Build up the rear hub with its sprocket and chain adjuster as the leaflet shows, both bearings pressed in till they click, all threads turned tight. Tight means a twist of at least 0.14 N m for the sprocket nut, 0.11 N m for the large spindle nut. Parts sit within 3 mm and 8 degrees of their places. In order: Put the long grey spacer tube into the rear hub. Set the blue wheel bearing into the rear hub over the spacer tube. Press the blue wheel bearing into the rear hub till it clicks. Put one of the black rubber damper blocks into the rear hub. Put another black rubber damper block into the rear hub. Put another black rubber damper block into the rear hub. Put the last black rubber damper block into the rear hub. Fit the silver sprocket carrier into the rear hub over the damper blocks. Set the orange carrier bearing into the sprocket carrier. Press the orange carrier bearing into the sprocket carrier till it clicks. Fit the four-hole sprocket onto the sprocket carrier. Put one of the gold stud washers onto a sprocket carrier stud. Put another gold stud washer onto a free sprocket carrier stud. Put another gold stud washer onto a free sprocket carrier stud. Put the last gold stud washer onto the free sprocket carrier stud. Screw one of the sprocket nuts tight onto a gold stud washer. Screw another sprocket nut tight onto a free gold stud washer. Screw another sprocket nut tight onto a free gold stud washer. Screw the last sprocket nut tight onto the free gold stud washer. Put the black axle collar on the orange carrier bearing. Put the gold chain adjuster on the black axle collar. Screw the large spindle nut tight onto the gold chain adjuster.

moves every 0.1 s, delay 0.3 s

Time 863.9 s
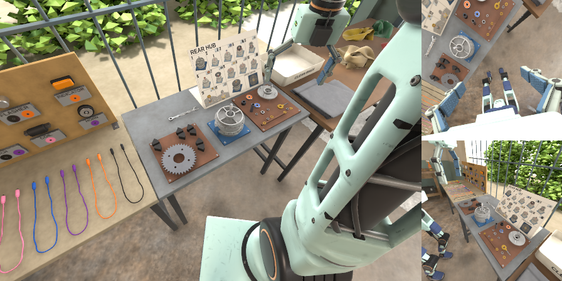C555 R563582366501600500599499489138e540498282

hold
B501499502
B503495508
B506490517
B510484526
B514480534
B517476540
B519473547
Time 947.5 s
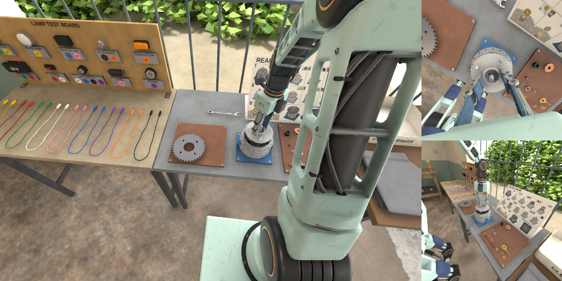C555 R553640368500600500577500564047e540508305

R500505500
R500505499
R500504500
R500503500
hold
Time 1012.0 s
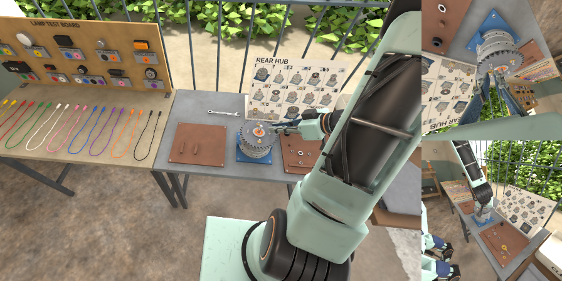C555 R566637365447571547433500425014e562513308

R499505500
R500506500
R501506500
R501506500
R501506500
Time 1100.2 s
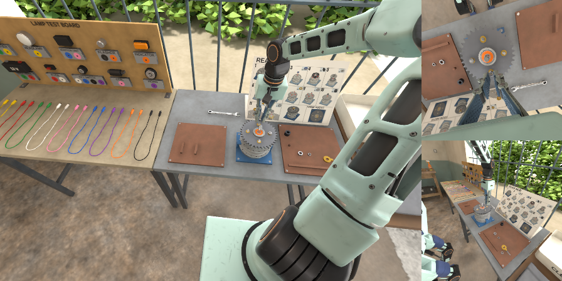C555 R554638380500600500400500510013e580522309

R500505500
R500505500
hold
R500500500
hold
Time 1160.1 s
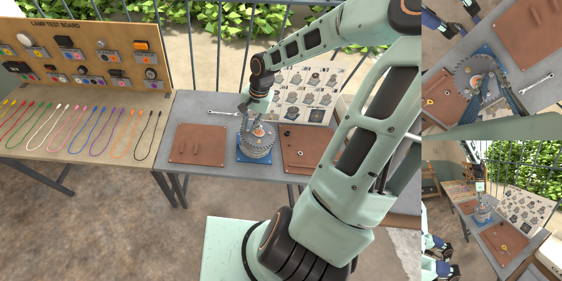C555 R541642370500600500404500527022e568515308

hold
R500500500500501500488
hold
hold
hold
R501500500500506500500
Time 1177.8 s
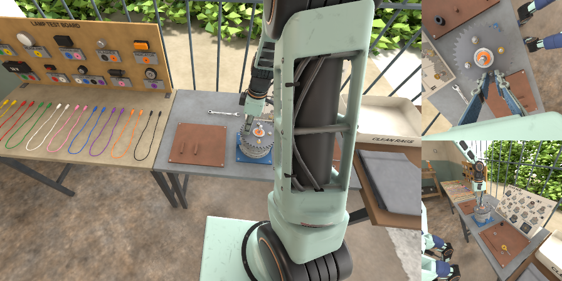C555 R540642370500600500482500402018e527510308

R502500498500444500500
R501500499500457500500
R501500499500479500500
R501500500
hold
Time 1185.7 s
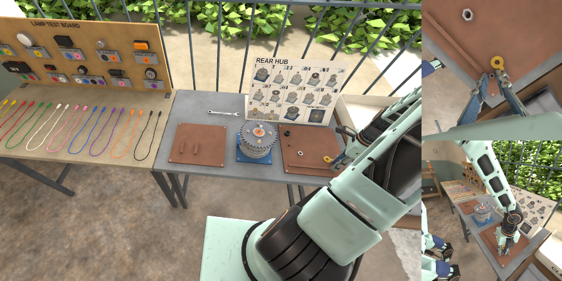C555 R636670342500600500552500586021e595531305

hold
R500500500500500500497
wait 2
R499488500500497500500
R496475500500492500500
R486464502500485500500
R475459504500477500500
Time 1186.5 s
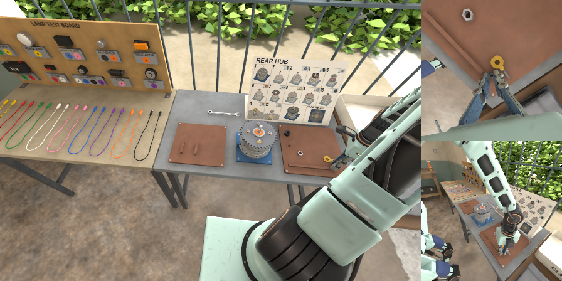C555 R635669342500600500550500586013e594530304

R462459506500470500500
R452463507500465500500
R446469508499461500500
R444475509499458501500
R442480509499457501500
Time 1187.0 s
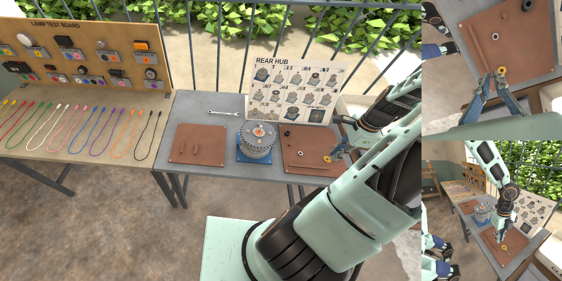C555 R622650344501600500514499599013e585518297

R440482509500456501500
R439485510500457501500
R440488510500458501500
R439491510500460501500
R439493509499463501500
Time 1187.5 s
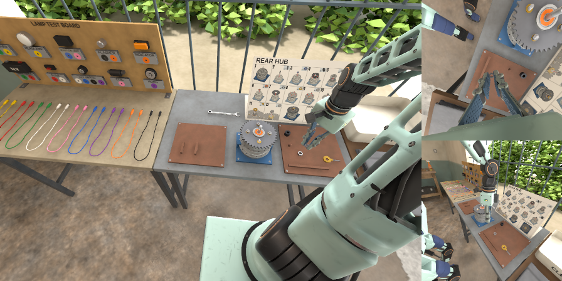C555 R591637349501600500439500579013e571506289

R443496509499468501500
R451500509500475501500
R464505506500483501500
R478508504500490501500
R490506502500496501500
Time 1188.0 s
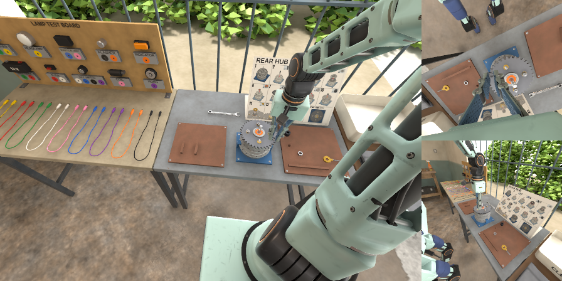C555 R560633354501600500403501523013e562503289

hold
hold
hold
hold
hold
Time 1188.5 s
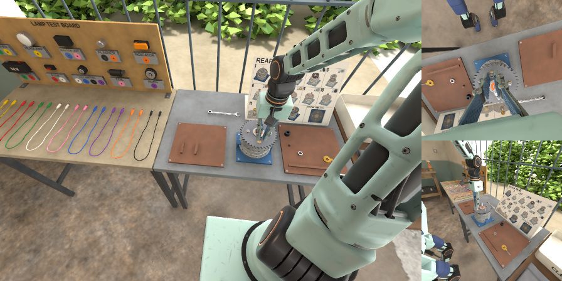C555 R551636356500600500400500510013e561504293

hold
R500501501
R500503502
R500505502
R499506502
R499505502
R500505502
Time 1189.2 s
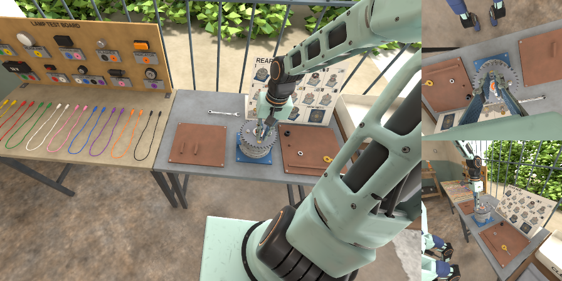C555 R551636356500600500400500510013e561505293

R501505501
R500506501
R500506500
R500506500
R500505500
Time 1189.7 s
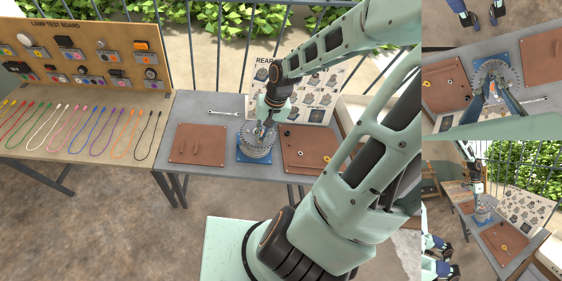C555 R551640357500600500400500510013e562506296

R500500500
hold
hold
hold
hold
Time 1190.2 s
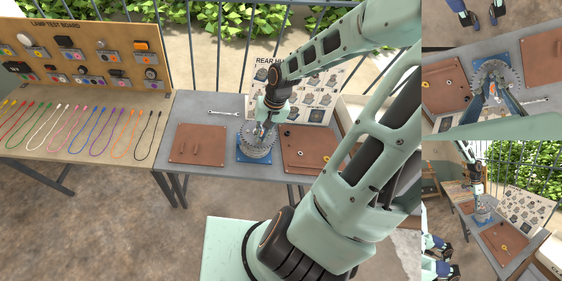C555 R551641357500600500400500510013e563507297

hold
R500500500501511500500
R499501500501524500500
R499501500500539500500
R499501500499551500500
R500501500500557500500
R500501500500559500500
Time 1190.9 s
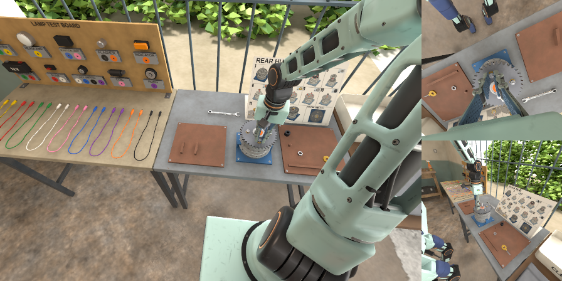C555 R551641357500600500409500542013e560506297

R499501500500559500500
R499501500500558500500
R499501500500558500500
R499501500500558500500
R499501500500559500500
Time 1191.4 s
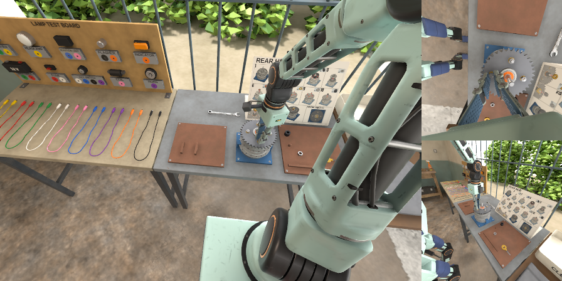C555 R551641357500600500494500600013e552505298

R499501500500558500500
R499501500499558500500
R499501500499558501500
R499501500500558500500
R499501500500558500500
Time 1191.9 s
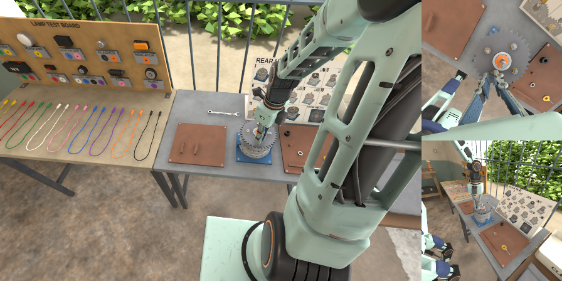C555 R551641357500600500586500552013e545504299

R499501500500558500500
R499501501500559500500
R499501501500559500500
R499501501500558501500
R499501500500558501500
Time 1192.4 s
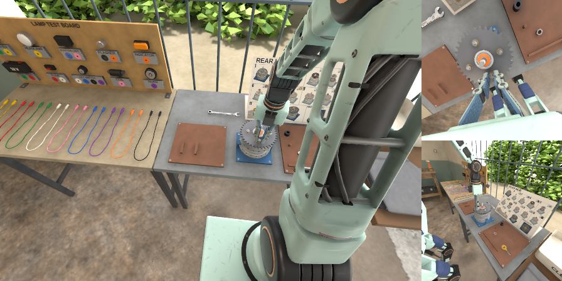C555 R551641357500600500585500448013e539505300

R498501500499557500500e482503504
R498502500499558500500
R499502500499558500500
R499502500500558500500
R499502500499559500500
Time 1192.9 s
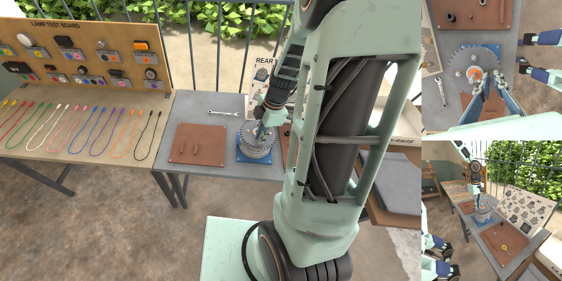C555 R551641357500600500505500400013e533505301

R499502500499558500500
R499502500499558500500
R499502500500558500500
R499502500499555500500
R498502500499534500500
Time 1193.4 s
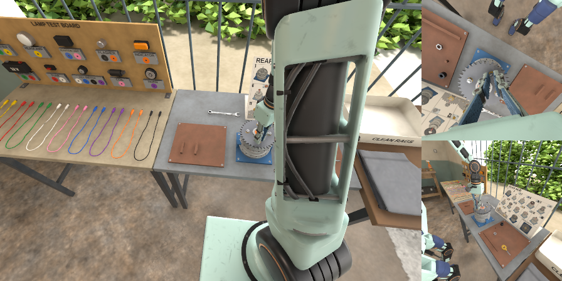C555 R551641357500600500414500449013e524507302

R498502500500512500500
R498502500500502500500
hold
hold
R500500500500500500500
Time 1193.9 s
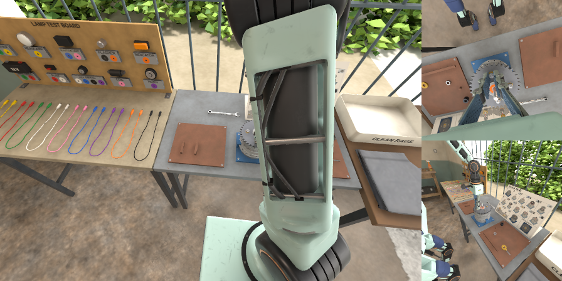C555 R551641357500600501401500510013e517510303

hold
hold
hold
R500500500500500500509
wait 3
R500500500500498500500
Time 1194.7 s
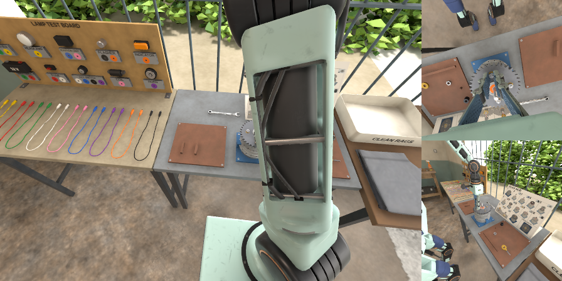C555 R551641357501600500401500511015e517510303

R499500500500478500500
R499500500500455500500
R500500500500443501500
R500500500500440501500
R500500501501440500500
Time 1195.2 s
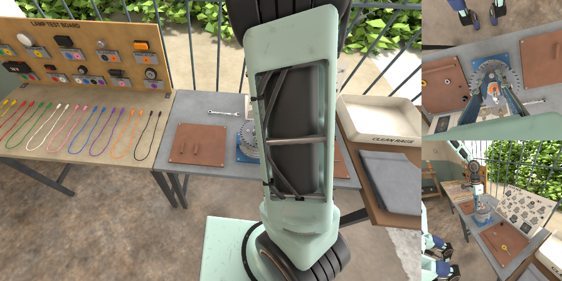C555 R551641357500600500401500489022e520508302

R500500500501440500500
R500499500501440500500
R500499500500440500500
R500500500500440500500
R501500500500441500500
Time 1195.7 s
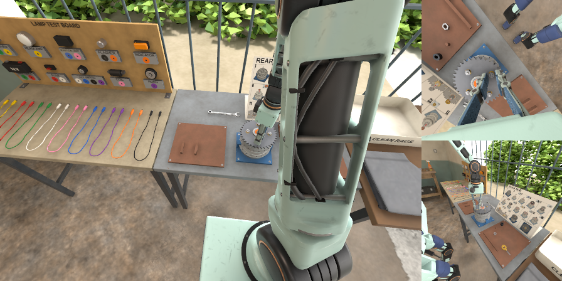C555 R551641357500600500466500406022e530506301

R501500500500441500500
R500500500500440500500
R500500500500440501500
R500500500500440501500
R500500500501440500500
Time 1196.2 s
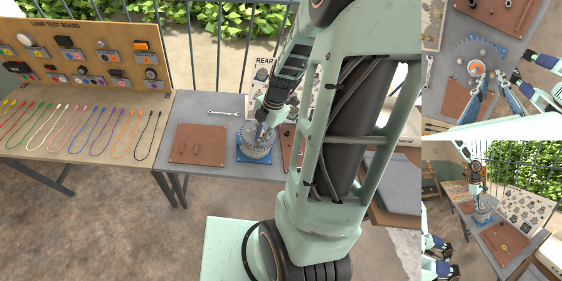C555 R551641357500600500562500421022e536505300

R500500500501440500500
R500500499500441500500
R501500500500440500500
R501500500500440500500
R500500500500440500500
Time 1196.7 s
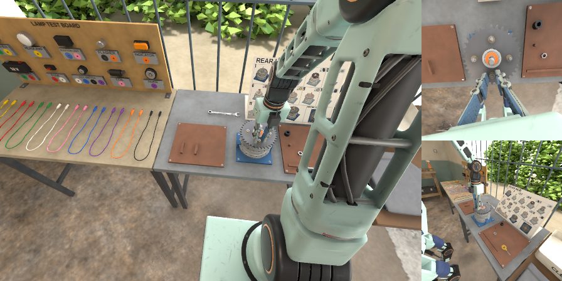C555 R551641357500600500595500532022e545504299

R500500500500439500500
R500500500500440500500
R500500500500440500500
R500500500500440500500
R501500500500440500500
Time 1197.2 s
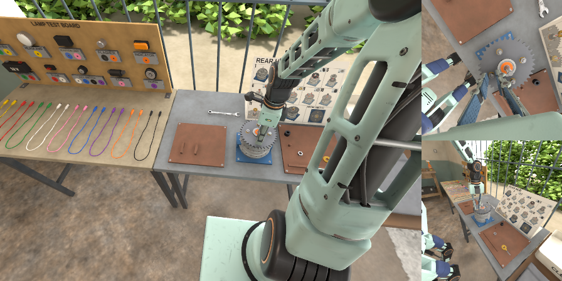C555 R551641357500600500512500599022e552505298

R501501500500440500500
R500501500500440500500
R500501500500442500500
R500501500500460500500
R500500500500484500500
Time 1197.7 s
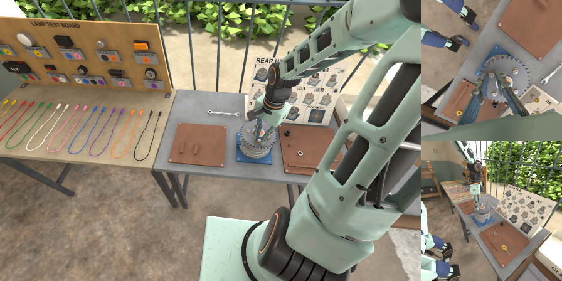C555 R551641357500600500416500554022e560506298

R500500500500497500500
hold
R500500500500500500488
hold
hold
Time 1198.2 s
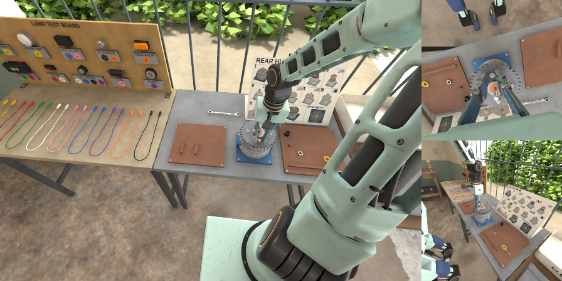C555 R551641357500600500400500509022e563507297

hold
R500500500500502500500
R500500500500521500500
R500500500500544501500
R500500500500556500500
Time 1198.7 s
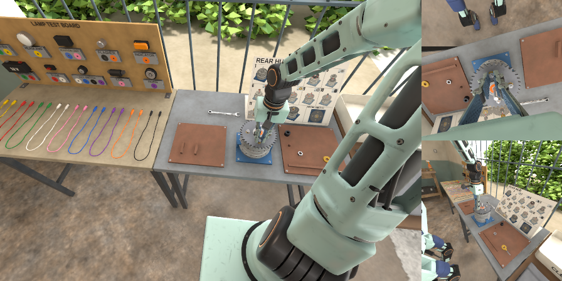C555 R551641357500600500401500510013e563507297

R500500500500560500500
R499500500500561500500
R499500500500561500500
R499500500500560500500
R500500500500560500500
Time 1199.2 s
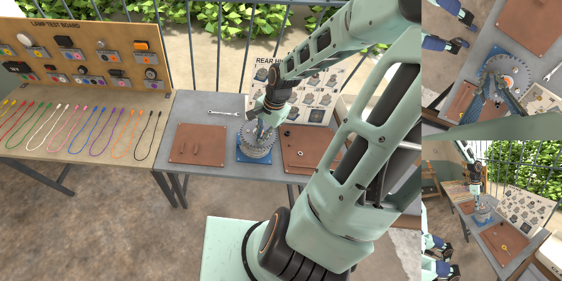C555 R551641357500600500444500583013e557506298

R500500501500560500500
R499500501500560500500
R499500501500560500500
R499500501500560500500
R499500501500560500500
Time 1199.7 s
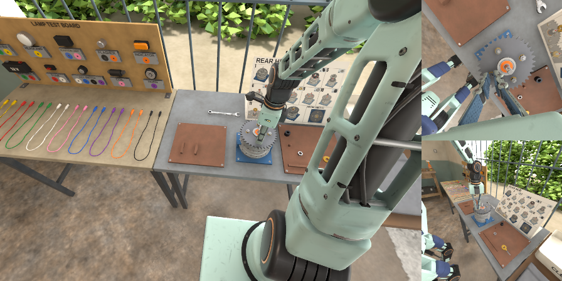C555 R551642357500600500550500587013e550505299

R499501502500560500500
R500501502500561500500
R500501502500560500500
R500501502500560500500
R500501501500559500500e484502503
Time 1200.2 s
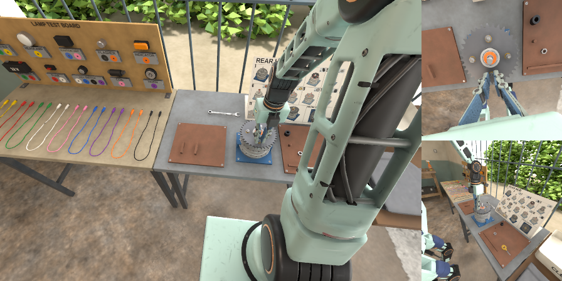C555 R551642357500600500598500481013e541505300

R500501501500560500500
R500501501500561500500
R500501501500560500500
R500501501500560500500
R500501501500560500500
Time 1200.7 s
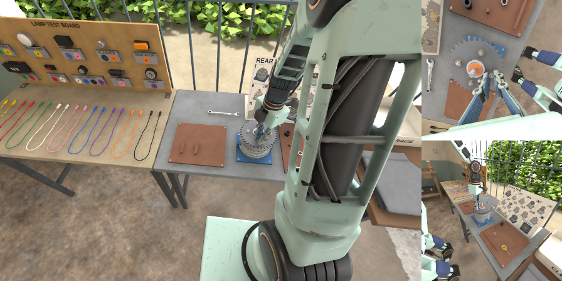C555 R551642357500600500526500403013e533505301

R500501500499560500500
R500501500499560500500
R499502500499560500500
R499502500500560500500
R499502500499558500500
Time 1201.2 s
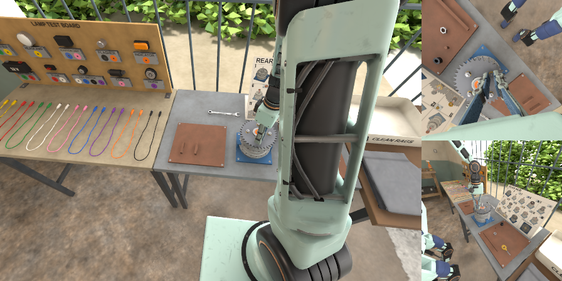C555 R551641357500600500424500435013e525507302

R499502500499540500500
hold
R499502500500503500500
hold
R500500500500500500500
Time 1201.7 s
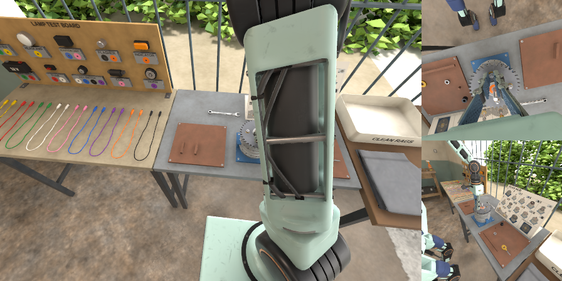C555 R551641357500600500400500510013e517510304

hold
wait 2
R500500500500499500509
hold
R500500500500500500500
hold
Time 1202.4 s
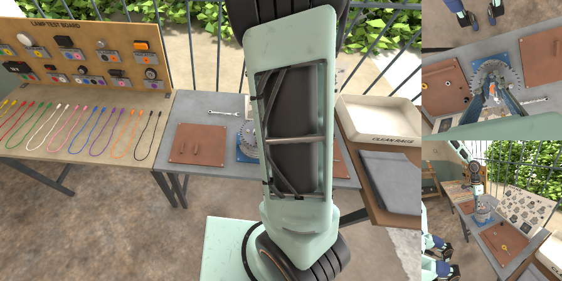C555 R551641357500600500401500510013e517510304

hold
R499500500500484500500
R498500500500459500500
R498499499501444500500
R499499499501440500500
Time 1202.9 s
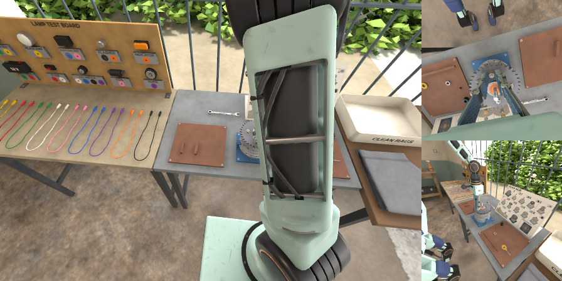C555 R551641357500600500400500508022e517510304

R499500499500440500500
R499500500500440500500
R499499500501440500500
R500499498501440500500
R501500498500440500500
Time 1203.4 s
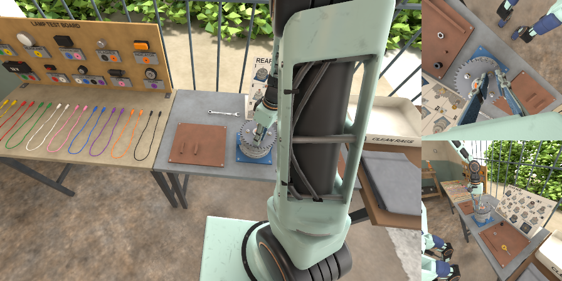C555 R550641357500600500452500412022e527506301

R501500499500440500500
R501500499500440500500
R501500499500440500500
R501500499500440500500
R501500500500441501500
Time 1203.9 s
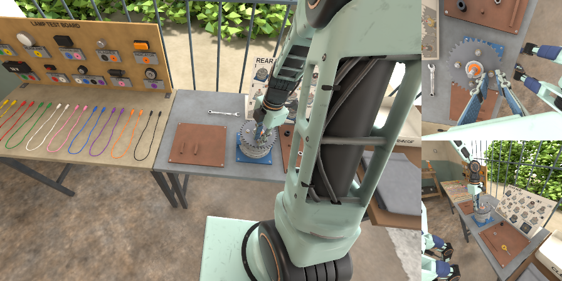C555 R550641356500600500558500419022e536505300

R502500500500441500500
R502500500500440500500
R501500500500439500500
R502500501500440500500
R502500502500440500500
